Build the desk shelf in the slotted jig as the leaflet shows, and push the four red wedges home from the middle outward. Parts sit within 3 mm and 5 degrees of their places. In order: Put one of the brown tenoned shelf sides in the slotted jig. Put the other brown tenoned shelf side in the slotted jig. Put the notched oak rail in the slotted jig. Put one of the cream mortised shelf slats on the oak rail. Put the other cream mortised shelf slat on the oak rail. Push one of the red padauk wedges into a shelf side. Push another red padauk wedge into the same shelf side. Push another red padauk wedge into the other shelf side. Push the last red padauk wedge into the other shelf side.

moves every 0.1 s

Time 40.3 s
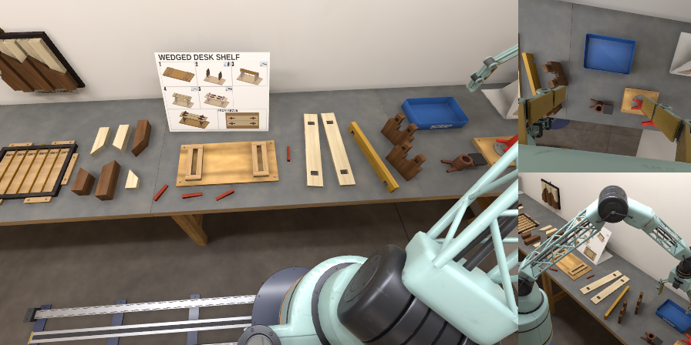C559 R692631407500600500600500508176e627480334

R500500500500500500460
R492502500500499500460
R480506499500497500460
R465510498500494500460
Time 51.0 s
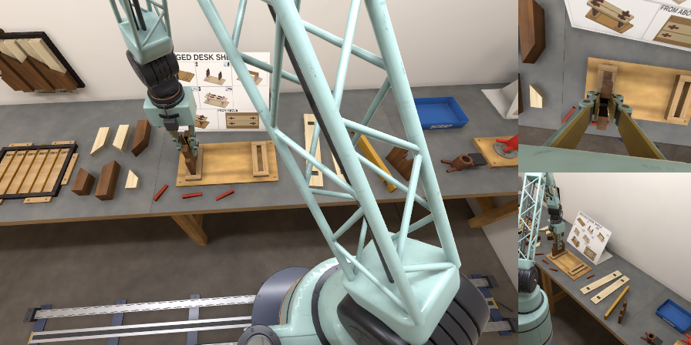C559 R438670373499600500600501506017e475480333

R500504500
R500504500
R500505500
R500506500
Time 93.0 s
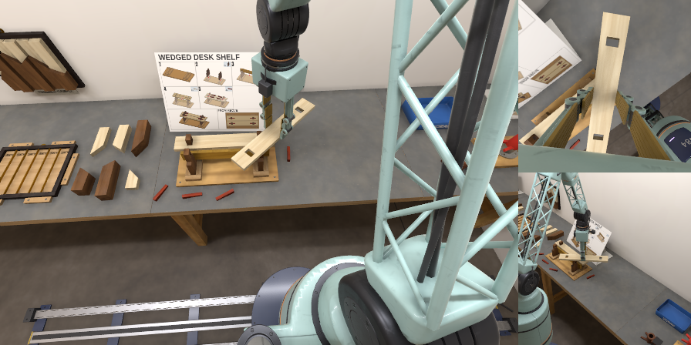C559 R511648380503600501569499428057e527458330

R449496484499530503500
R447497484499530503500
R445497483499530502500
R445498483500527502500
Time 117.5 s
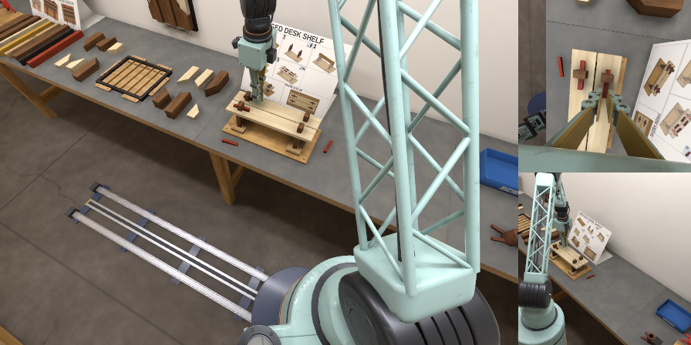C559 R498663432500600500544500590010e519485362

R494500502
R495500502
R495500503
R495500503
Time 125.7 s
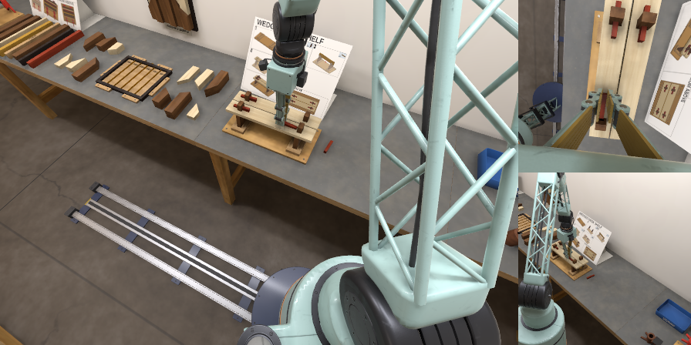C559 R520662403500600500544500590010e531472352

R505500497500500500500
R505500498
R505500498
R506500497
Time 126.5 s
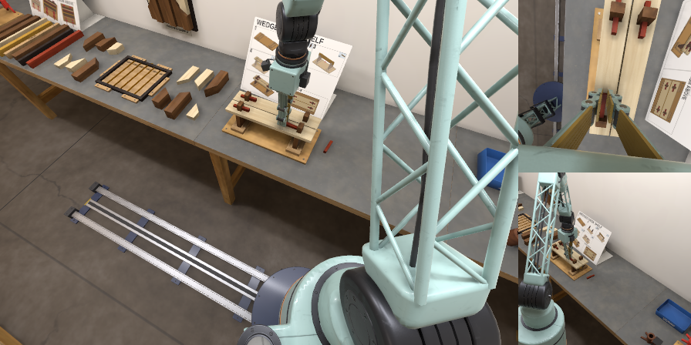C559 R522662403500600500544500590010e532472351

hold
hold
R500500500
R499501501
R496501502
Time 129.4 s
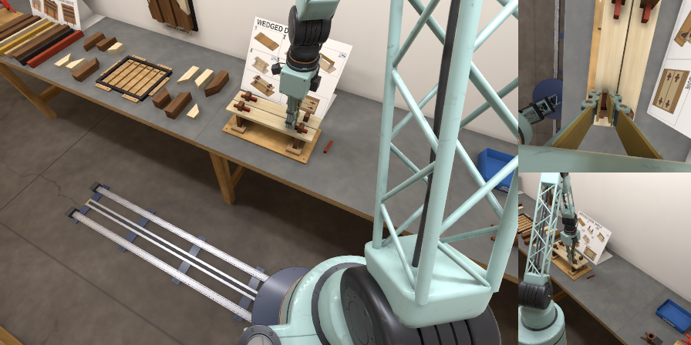C559 R529662399500600500544500590010e537470351

R503500499
hold
hold
R500500500500500500515
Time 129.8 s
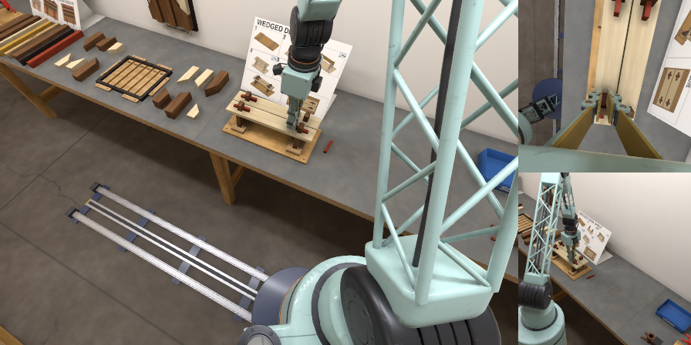C559 R530663399500600500544500590010e537470351

hold
hold
hold
hold
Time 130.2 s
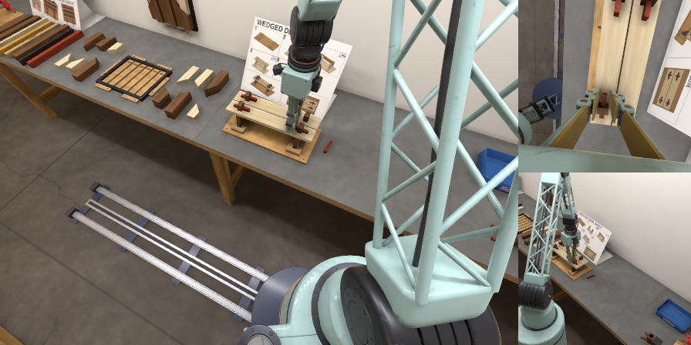C559 R530663399500600500544500590026e537470351

hold
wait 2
R500486500
R501471499500499500500
R507462497500495500500
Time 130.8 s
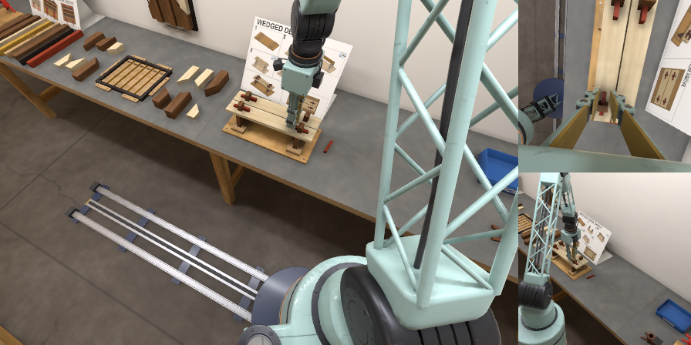C559 R530657398500600500544500590026e538467346

R514467496499490500500
R522479495499480500500
R527491493499471500500
R529501492500466499500
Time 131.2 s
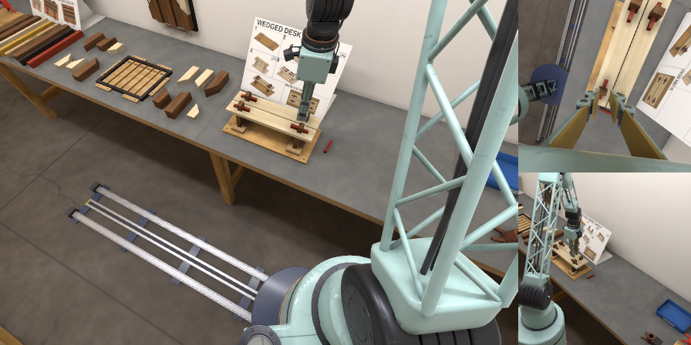C559 R538647396499600500518500598026e544460338

R528505493500464499500
R526507493500464499500
R526509493499464499500
R526512492500464499500
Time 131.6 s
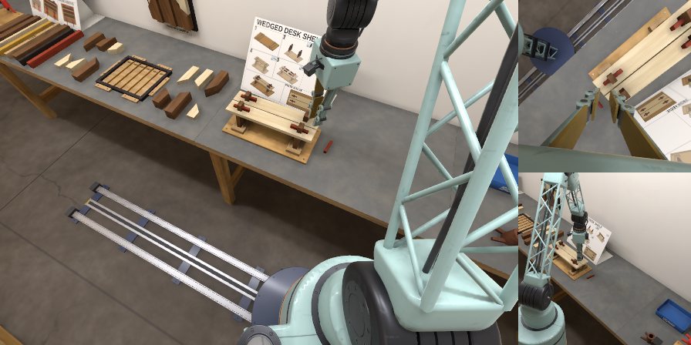C559 R550650393499600500466500594026e551461338

R526513492500464499500
R529520493500466499500
R530528492500467499500
R525536493500475499500
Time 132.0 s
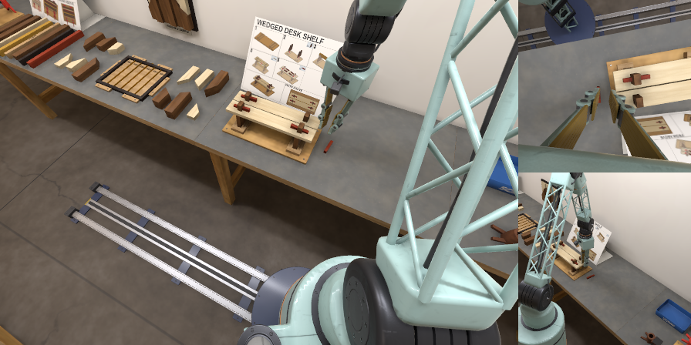C559 R562658390498600500424499565026e559465344

R517542495500486498500
R507542498500495498500
R502537499
R500527499501500499500
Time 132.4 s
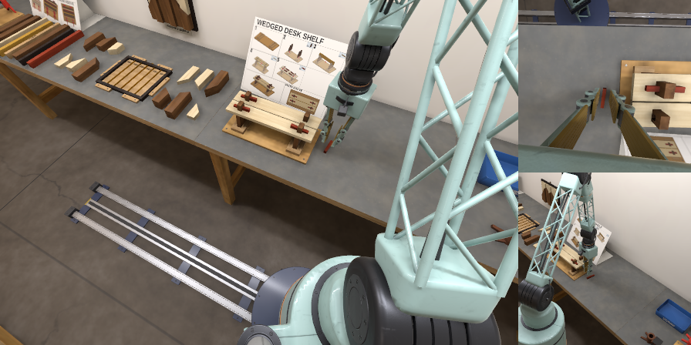C559 R566675389499600499416500555026e563477359

R500519500
R500511500
hold
hold
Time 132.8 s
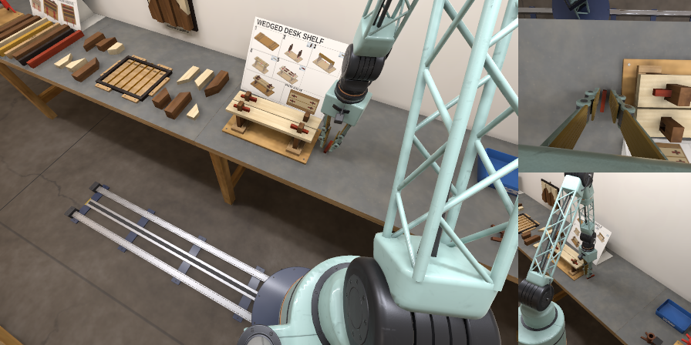C559 R566681389500600500416500554026e564481363

hold
R500507500
R500513500
R500516500
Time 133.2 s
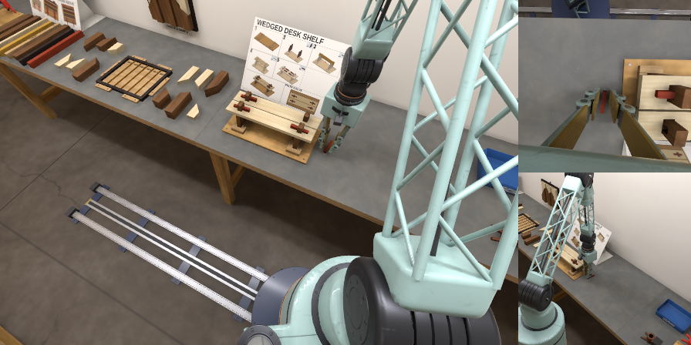C559 R566683389500600500416500555026e564483365

R500515500
R500513500
R500510500
R500504499
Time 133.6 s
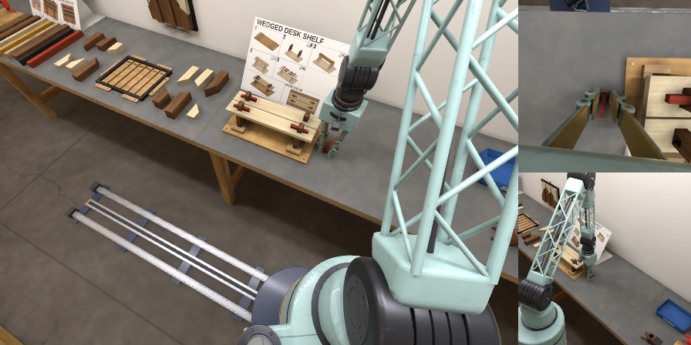C559 R566689389500600499416500555026e564488369

hold
hold
R500500500500500500474
hold
hold
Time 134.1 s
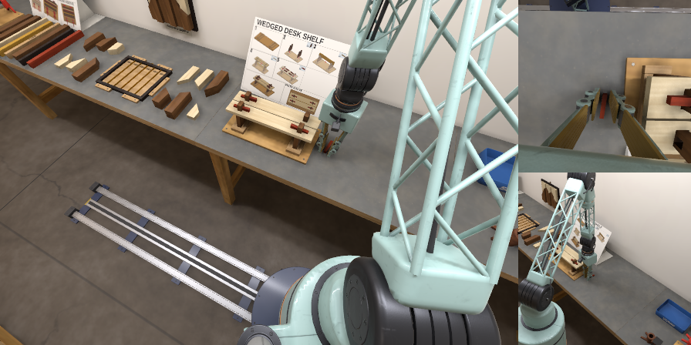C559 R566689389500600500416500555023e564488370

hold
hold
hold
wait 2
R500487500
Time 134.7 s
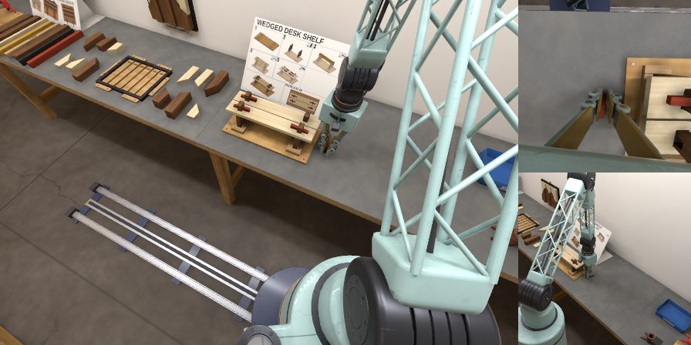C559 R566689389500600500416500555010e564488370

R500472500
R500454500
R499447501
R494446504499503500500
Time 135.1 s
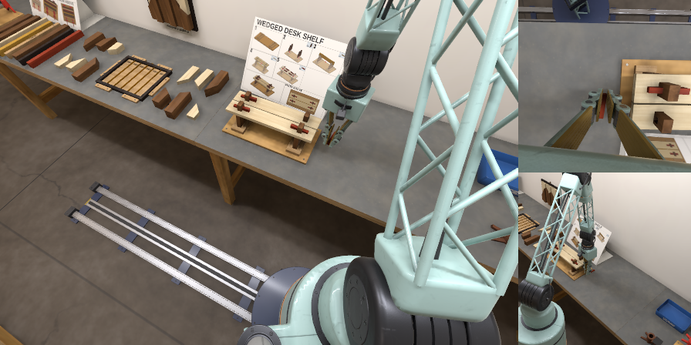C559 R566673389500600501416500555010e563474356

R488450509499509500500
R477459517499519500500
R468467523499529501500
R466477526499534501500
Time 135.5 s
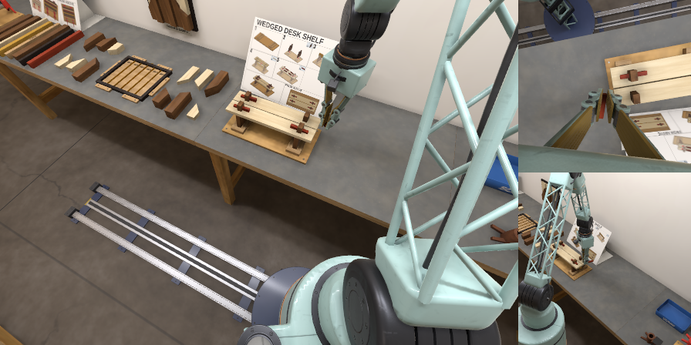C559 R557654395501600501433500574010e555464343

R468484524499535501500
R470488522501536501500
R470490521501537501500
R471493521501536502500
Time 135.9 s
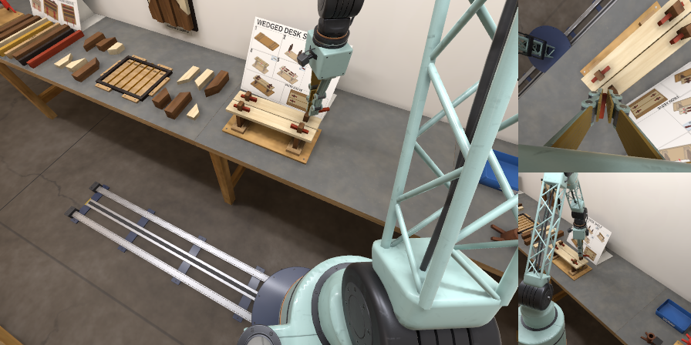C559 R545648404501600500480501598010e547463342

R471495522501535502500
R470498522501533501500
R471502521501530501500
R473512520501524501500
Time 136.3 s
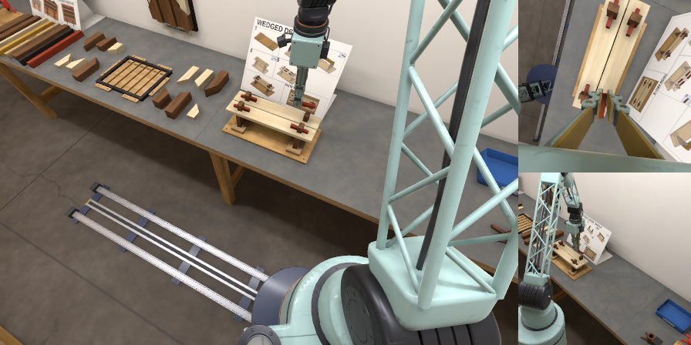C559 R532647413501600500529500596010e540466346

R478520516501517501500
R486527510501509501500
R495528504
R500523500
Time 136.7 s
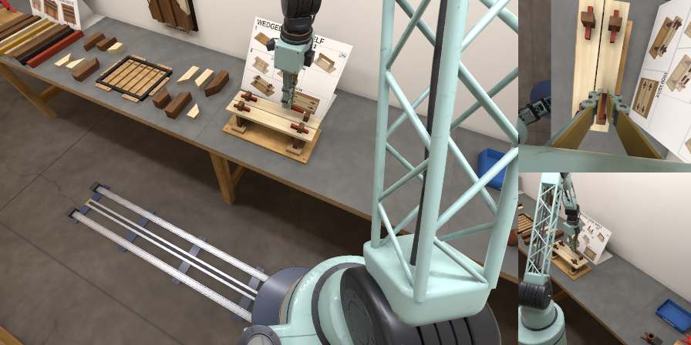C559 R526657418501600499544500590010e535474355

R501517499501500501500
R501508499
hold
hold
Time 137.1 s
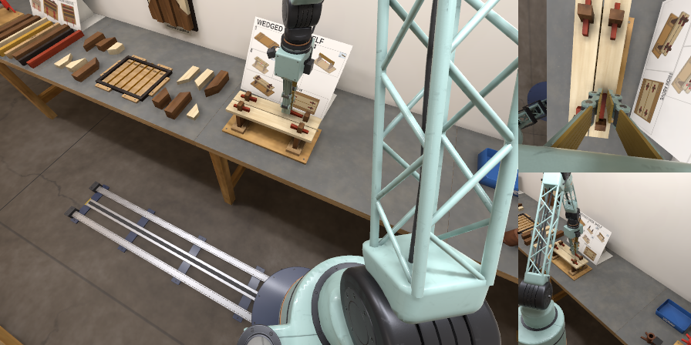C559 R526662418500600500544500590010e535476357

R500500500
hold
hold
hold
R501502500
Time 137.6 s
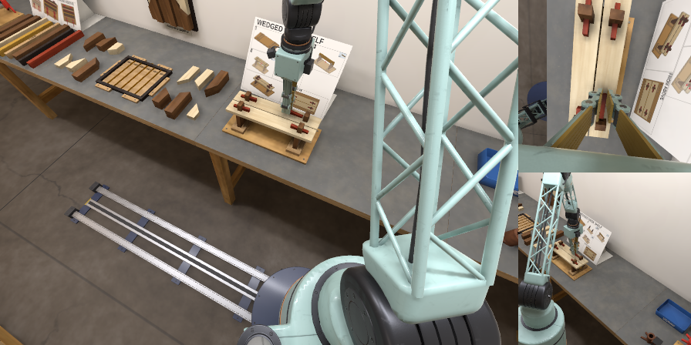C559 R526662418500600500544500590010e535476357

R502503500
R503502500
R503501498
R504500497
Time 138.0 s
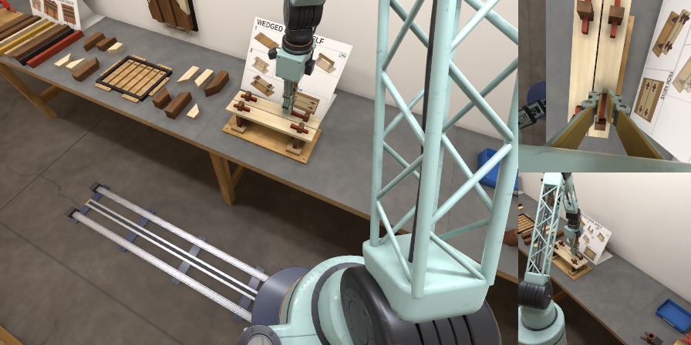C559 R527662417500600500544500590010e536476358

R505500497
R506500497
R505500497
R505500497
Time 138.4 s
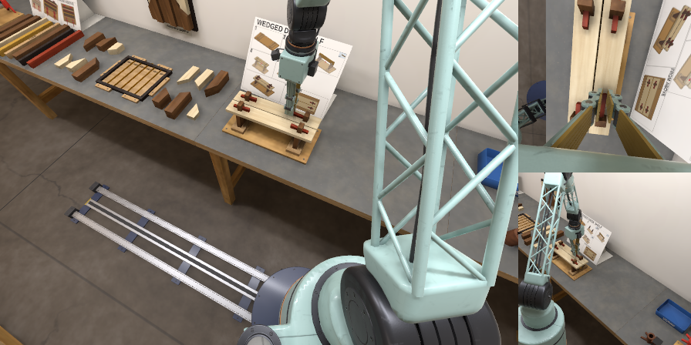C559 R529663416500600500544500590010e537476357

R505500497
R505500498
R505500498
R506500498
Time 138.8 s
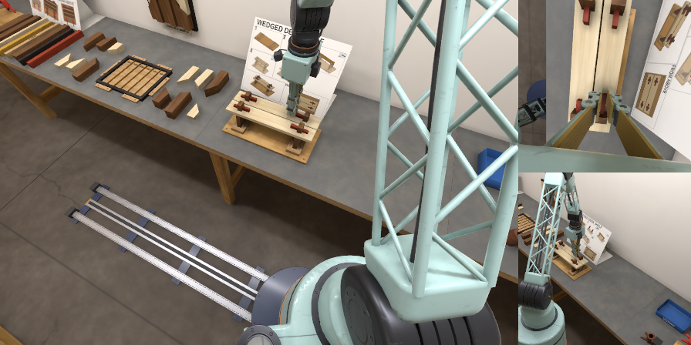C559 R531663415500600500544500590010e539475357

R506500498
R505500498
R505500497
R505500497
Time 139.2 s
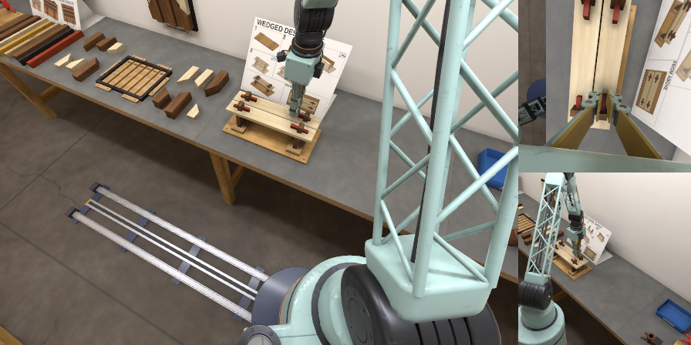C559 R534663414500600500544500590010e540475357

R506500497
R505501497
R505501497
R504500498
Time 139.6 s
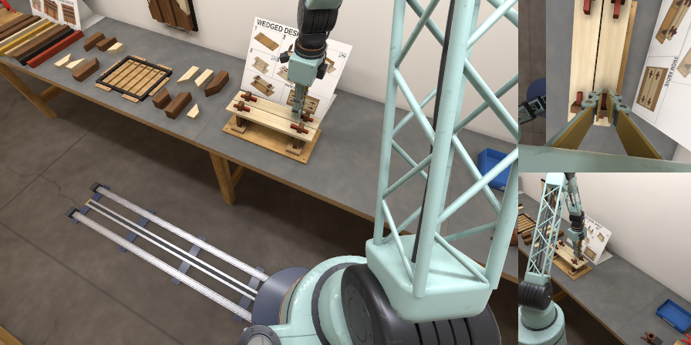C559 R536663413500600500544500590010e542475356

R503500499
hold
hold
hold
R500500500500500500515
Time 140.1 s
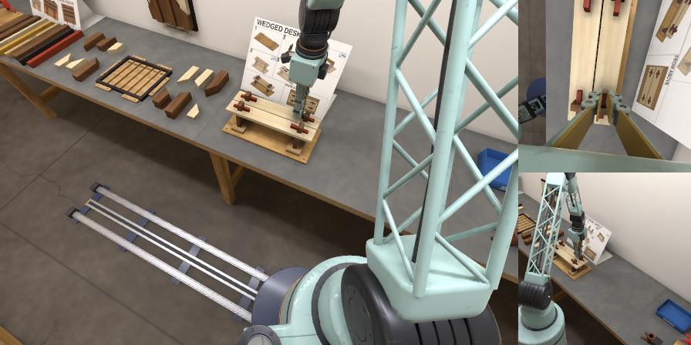C559 R537663413500600500544500590010e542475356

hold
hold
hold
hold
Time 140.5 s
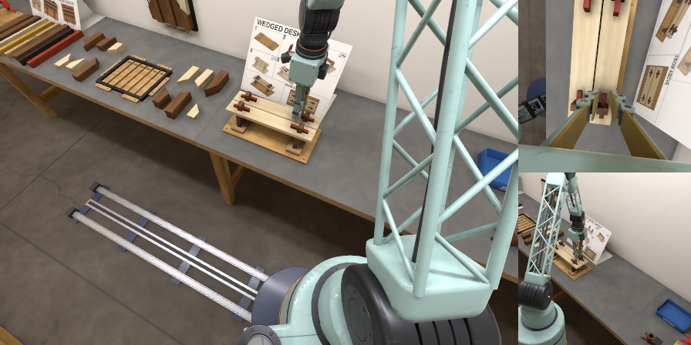C559 R537663413500600500544500590026e542475356

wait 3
R500494500
R500486500
R500475500
R500466500
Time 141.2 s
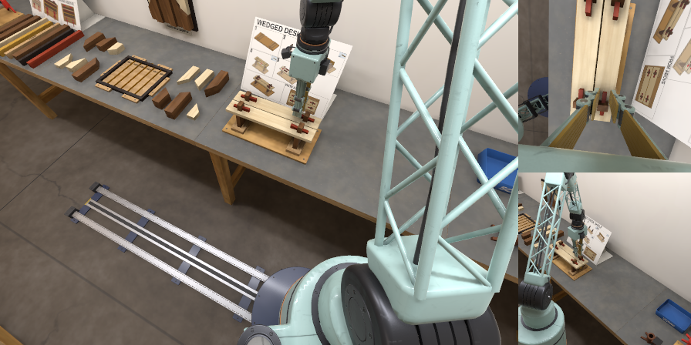C559 R537657413500600500544500590026e542471352

R500458500
R500456500
R500458500
R500462500
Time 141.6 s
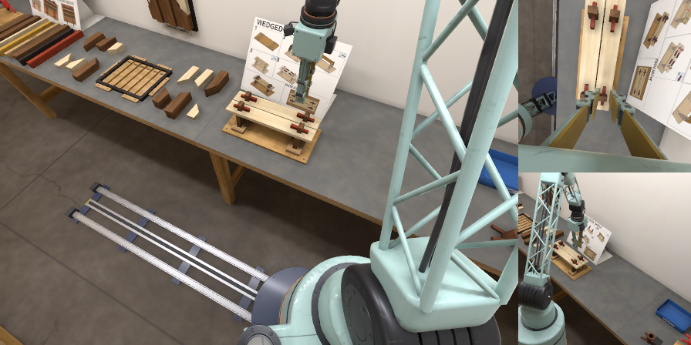C559 R537639413500600501544499590026e544462339

R500471500
R500482501
R500492501
hold
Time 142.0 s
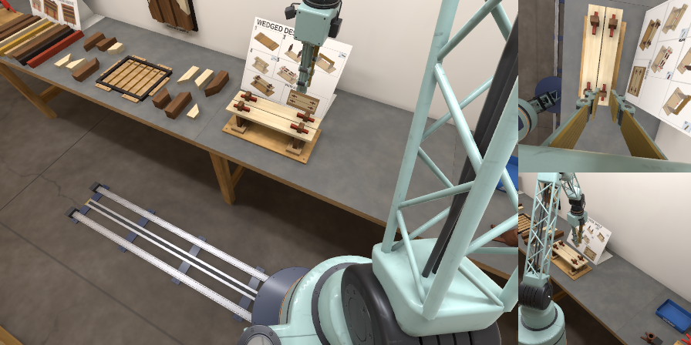C559 R537630413500600500544500590026e544458334

R500500500
hold
hold
hold
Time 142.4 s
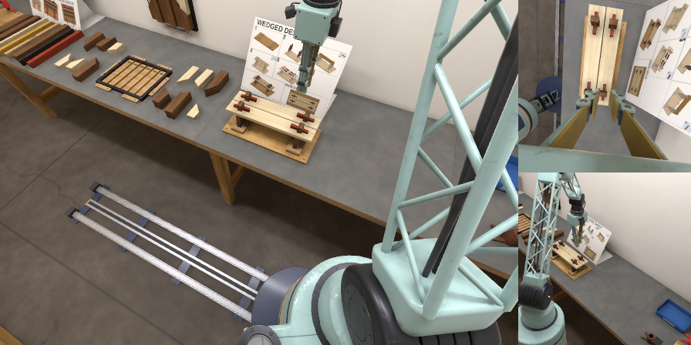C559 R537630413500600500544500590026e544458334

hold
hold
hold
hold
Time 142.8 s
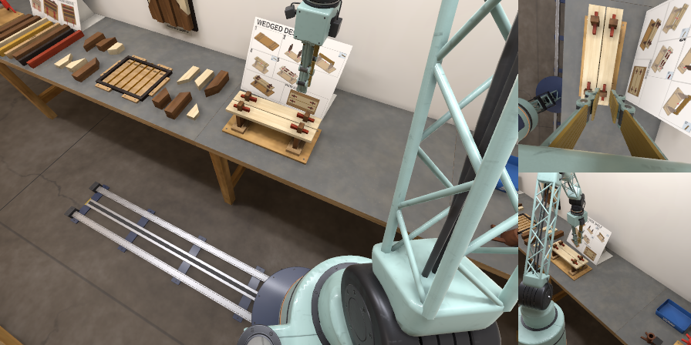C559 R537630413500600500544500590026e544458334

done
